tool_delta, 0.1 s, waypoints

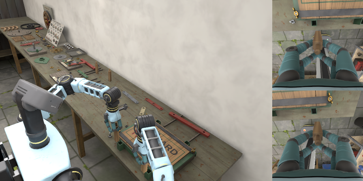R 54 765 624, 0 100 1, 61 1 -79, 16, tips 18 -16 130, 19 16 130, -19 5 126, -19 -6 126. L -98 765 823, 0 100 0, 61 0 -79, 16, tips 19 16 130, 19 -16 130, -19 -5 127, -19 5 127. Base. Camera 1797, 2 53 85, 100 -3 0

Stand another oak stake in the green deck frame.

R548498520514484499485t500519492i500470484m500484491r500516490 L539475520485483495485t500482493i500530484m500516491r500484491 B500500500
